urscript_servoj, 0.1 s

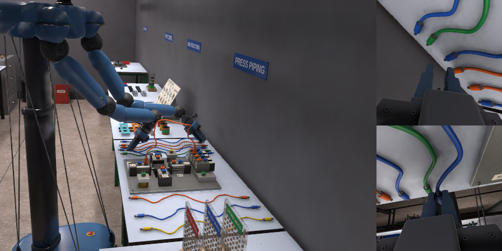R joints -49 35 44 17 -110 30, 317 149 848, -55 -21 -81, 34 -94 1, 12. L joints 17 24 62 10 -44 -150, 703 376 860, 68 7 -73, -60 64 -49, 24. Torso joints 737. Base. Camera 775 -1658 1559, -8 95 -29, 99 10 7
servoj([-0.8499, 0.6161, 0.7618, 0.2980, -1.9280, 0.5309]) # right
rq_move(221) # right
servoj([0.2927, 0.4135, 1.0858, 0.1799, -0.7693, -2.6152]) # left
rq_move(190) # left
set_torso([0.737])
set_base([0.000, 0.000, 0.0000])

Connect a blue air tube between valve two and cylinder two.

servoj([-0.8489, 0.6102, 0.7739, 0.2979, -1.9322, 0.5311]) # right
rq_move(255) # right
servoj([0.2898, 0.4117, 1.0907, 0.1752, -0.7711, -2.6103]) # left
